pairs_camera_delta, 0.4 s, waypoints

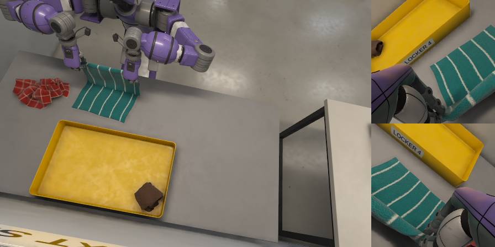R -482 -275 1028, -7 0 100, -14 99 -1, 0, tips 21 34 125, 23 50 126, 6 46 125, -13 47 121. L -249 -227 1039, -2 2 100, 26 -96 2, 0, tips 11 -36 125, 26 -46 124, 5 -53 126, -13 -47 122. Base. Camera 1882, 12 -36 -93

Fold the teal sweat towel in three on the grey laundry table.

R: position x=-18 y=+41 z=-1 rotation rx=-11.3 ry=-1.2 rz=+1.1 thumb thumb_x=-3 thumb_y=+28 thumb_z=-11 index index_x=-4 index_y=-16 index_z=-7 middle middle_x=-2 middle_y=-6 middle_z=-4 ring ring_x=+0 ring_y=-1 ring_z=+0 | L: position x=-18 y=+41 z=-1 rotation rx=-10.2 ry=-3.6 rz=-2.5 thumb thumb_x=+6 thumb_y=-30 thumb_z=-12 index index_x=-6 index_y=+12 index_z=-5 middle middle_x=+0 middle_y=+10 middle_z=-5 | base forward=+0 left=+0 turn_left=+0.0
